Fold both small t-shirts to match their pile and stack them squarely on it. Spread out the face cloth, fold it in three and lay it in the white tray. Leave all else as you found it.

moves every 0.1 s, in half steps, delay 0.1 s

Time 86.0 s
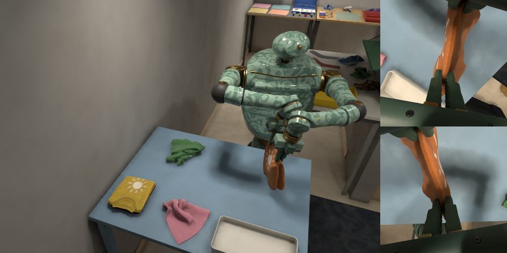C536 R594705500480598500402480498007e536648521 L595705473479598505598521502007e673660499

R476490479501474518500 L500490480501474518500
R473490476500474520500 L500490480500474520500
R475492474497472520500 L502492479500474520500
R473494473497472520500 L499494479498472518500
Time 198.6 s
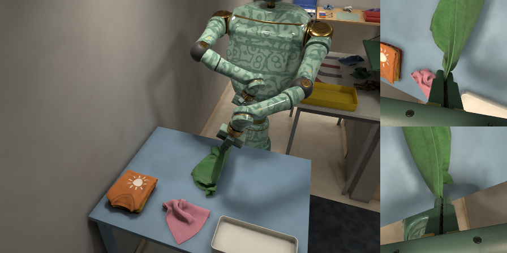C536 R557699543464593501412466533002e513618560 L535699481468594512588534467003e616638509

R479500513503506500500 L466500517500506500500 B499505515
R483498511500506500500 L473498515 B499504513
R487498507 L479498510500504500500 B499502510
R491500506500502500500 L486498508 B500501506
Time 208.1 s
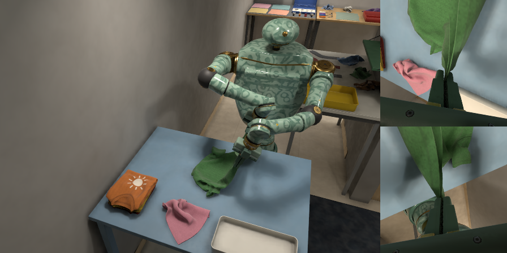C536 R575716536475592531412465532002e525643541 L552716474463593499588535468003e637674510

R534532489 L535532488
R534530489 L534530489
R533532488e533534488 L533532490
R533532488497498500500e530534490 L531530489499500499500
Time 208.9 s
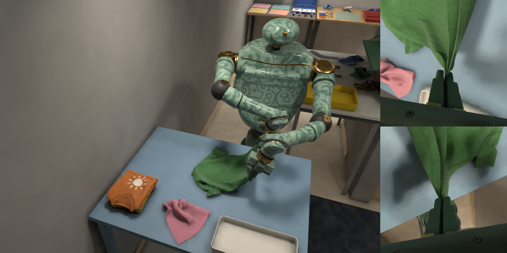C536 R589730531475593529412466532002e538655536 L566730469464593498589533468003e648682509

R533532488497500497500 L534532489499500496500
R531530489 L531532489
R528530492 L528530489499500499500
R527528490499500499500 L527528490
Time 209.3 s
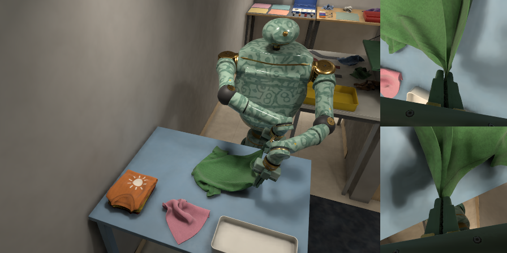C536 R597738528477593528411468533002e545661536 L574738466466594498589531467003e653686509

R526526492 L526526492
R523526492 L524526493
R521526493 L521524493
R521526493 L521524493
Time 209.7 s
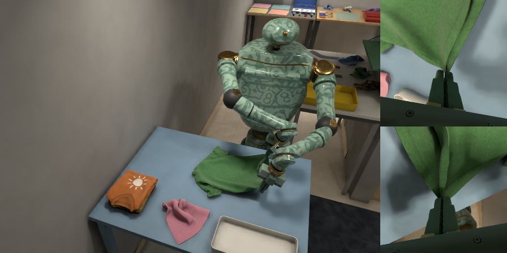C536 R603745526477593527411468533002e554668536 L580745464466594497589531467003e657689510

R523526492 L524526493
R523526492 L523526492
R521524493 L520524492
R520522494 L520524494
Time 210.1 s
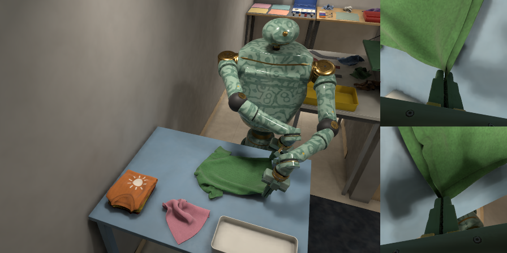C536 R607750524477593528411468533002e559672537 L584750462466594497589531467003e659691511

R517520494 L518520496
R516518496 L516518496
R513516496 L513514496
R510514496 L510512496
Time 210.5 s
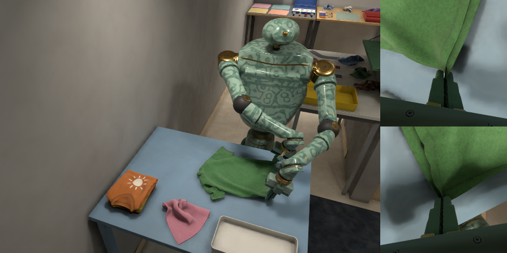C536 R611755523477593527411469533002e566677540 L589756461466594498589531467003e660693512

R506508497 L509508497
R506504500 L506506500
R503502500 L503502500
hold
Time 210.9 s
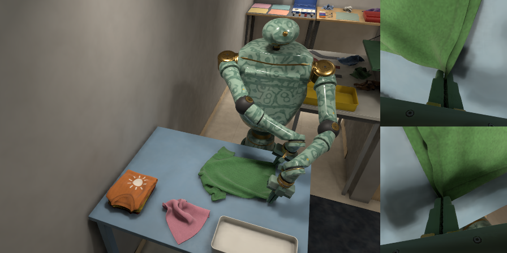C536 R613757522477593527411469533002e567678540 L590757461466594497589531467003e661694512

hold
hold
B500504500
B501514500
B502526500
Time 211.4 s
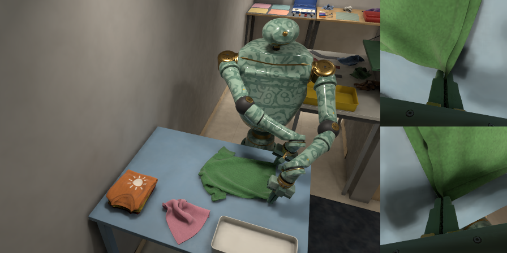C536 R613757522477594527411469533002e568678540 L591757460466594497589531467003e661694512

B502533500
B502533500
B502524500
B501511500
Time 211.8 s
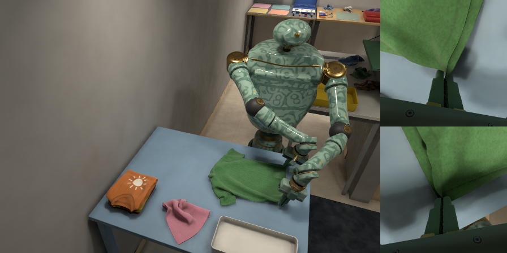C536 R626757517477593527411469533002e580678536 L604757456466594497589531467003e673694507

hold
hold
hold
hold
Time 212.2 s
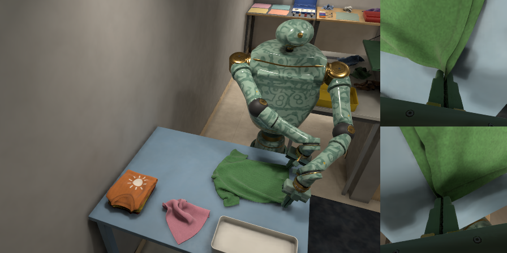C536 R628757516477594527411469533002e583678535 L605757455466594497589531467003e676694506

hold
hold
hold
hold
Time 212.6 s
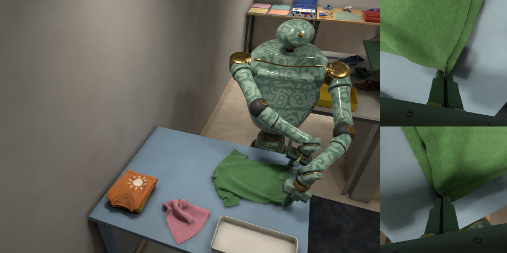C536 R628757516477594527411469533002e583678535 L606757455466594497589531467003e676694506

R501500501 L500502500
R501502501e500510503 L500504500
R501506501e500516506 L501506499
R501506501e500516506 L501506499
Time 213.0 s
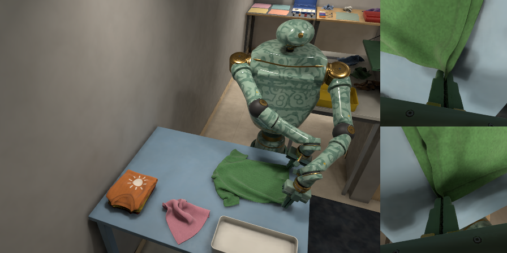C536 R629758516477594527411469533002e583679535 L606758455466594497589531467003e676694506

R503506503 L501506499
R503504503500500500506 L500504500500500500505
R500502503
R494498503500500500510 L494498503500500500515
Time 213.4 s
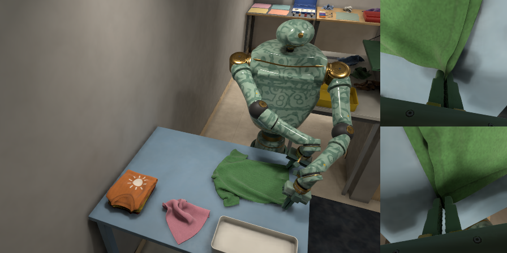C536 R629759516477593527411469533006e583681536 L606759454466594498589531467003e675694507

R493496504 L491496503
R493496504 L490496504
R494498503 Le501490493
Le507478487
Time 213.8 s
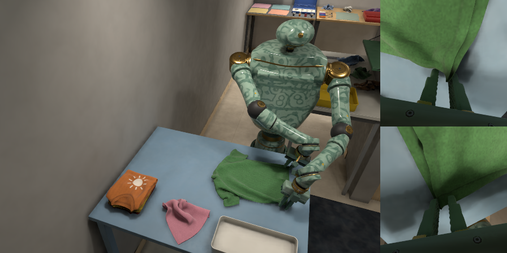C536 R627758517477594527411469533016e581681535 L604759455466594498589531467018e674694507

R500498500 L500498500e507472484
L499498501e504472484
Le503472486
R499498501500500500505 L500498500500500500506
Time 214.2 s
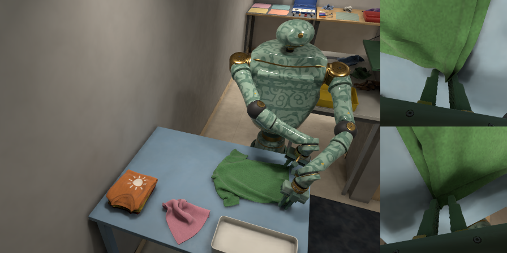C536 R627758517477593527411469533016e581681535 L604759455466594497589531467018e675689503

R497498503 L499496501
L497496503
R501498501499500499500 L500496500500500497500
R507498499496500496500 L504498496503502494500
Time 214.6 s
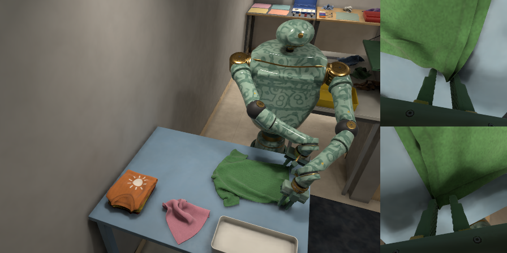C536 R627758517477594527411469533021e580680535 L604759455467594497589531467024e675686502

R510500496496500493500 L509498492504502490500
R513500496496500490500 L511498492504502487500
R517500497493500487500 L514498492504502484500
R517500494492500489500 L516498490503502483500
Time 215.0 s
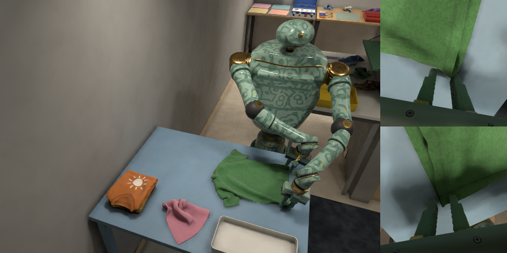C536 R630758516483596524409476534021e579680535 L606759453474597501591525467024e670685503

R516498496492498489500 L514498489503502483500
R514498497493498487500 L511498492503502483500
R511498497493500487500 L507498496502502484500
R507496499493500490503 L506494500499502487503
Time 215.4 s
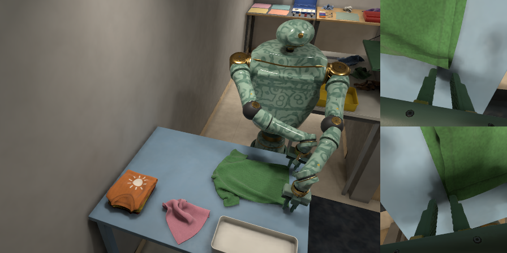C536 R633758515492598519407486534021e575681534 L609758451486599504593514466024e658682504

R503490497493500493500 L504486501496500490500
R499480496493500493507 L504478504497500491503
R497468494493500493500 L504468510497500491500
R496460493494500494505 L506460514497500491504
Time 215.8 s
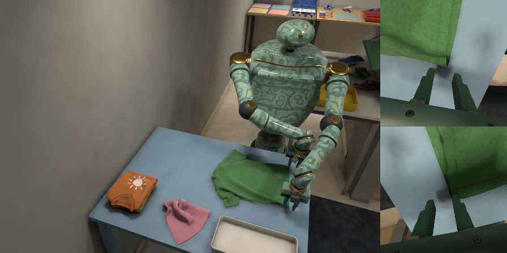C536 R633755515498599513406494535028e571680534 L610755451494600502594507465030e657681504

R497456491493500496500 L506456514499500493500
R496458490493500496500 L506456514497500494500e528474483
R494462489494500497500 L504462513499500496500e523474486
R490466490494500500500 L500468511500500497500
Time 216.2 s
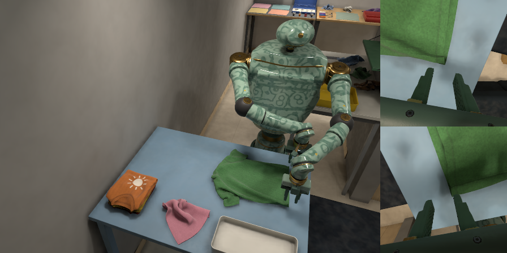C536 R632746512502600508406499535033e565674532 L611746454499600499594501465034e665676500

R486474491496500501500 L491472511
R479478493496500501503 L483478514500500500503
R468480496496500501500 L476480518
R463482497494500503500 L472480520
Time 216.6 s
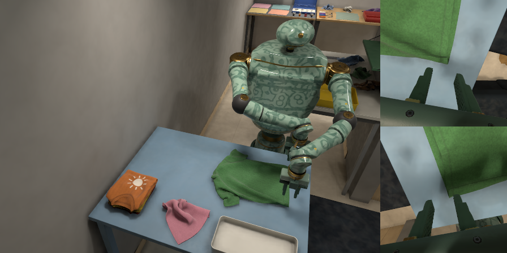C536 R628740510502600504406500535037e561670531 L608740457500600499594500465037e667673499

R462484498494500503500 L472484520
R465488498 L473488518
R475492500499500501500 L480490514
R484494501499500501500 L486494508
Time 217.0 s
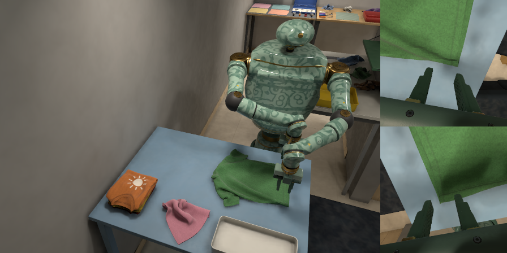C536 R620737510501600500406500535036e553666531 L602737461500600499594500465037e663671500

hold
hold
L501498501
hold
